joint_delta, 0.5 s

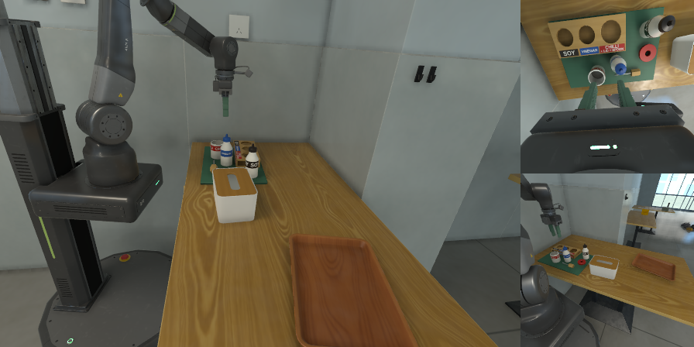R joints -50 22 96 -2 63 43, 380 269 213, 3 -2 -100, 14 -99 2, 37. Torso joints 396. Base. Camera 522 -778 469, 1 90 -44, 100 2 6

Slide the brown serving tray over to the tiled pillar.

R646482586456416244491 B500500500
